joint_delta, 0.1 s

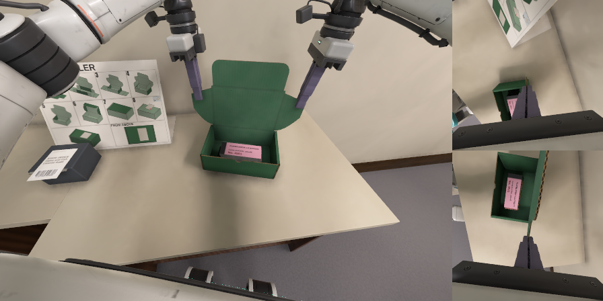R joints 107 17 -92 50 -75 101 -56, 591 -148 197, -1 9 -100, 100 0 -1, 2. L joints 104 19 -84 49 98 -104 -59, 595 169 195, -1 -9 -100, 100 -2 -1, 2. Torso joints 271. Base. Camera 148 12 439, 66 10 -74, 15 -99 0

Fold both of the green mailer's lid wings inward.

R510544497601503473678498 L514550477604525533681498 T499 B500500500
